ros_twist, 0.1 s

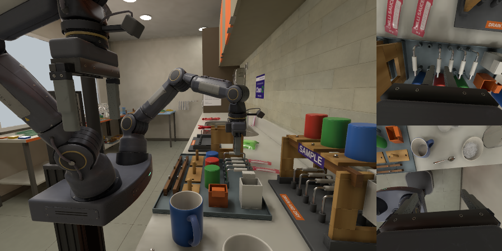R 260 -385 304, 0 0 -100, 0 -100 0, 110. L 565 17 111, 0 0 -100, 0 -100 0, 24. Base. Camera 467 -680 341, -13 98 -18, 99 13 -3

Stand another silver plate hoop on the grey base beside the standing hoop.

right_twist: {linear: {x: 0.000, y: 0.000, z: 0.000}, angular: {x: 0.00, y: 0.00, z: 0.00}}
right_gripper: {position: 0.110}
left_twist: {linear: {x: 0.002, y: 0.004, z: -0.089}, angular: {x: 0.00, y: 0.00, z: 0.00}}
left_gripper: {position: 0.024}
cmd_vel: {linear: {x: 0.000, y: 0.000}, angular: {z: 0.00}}
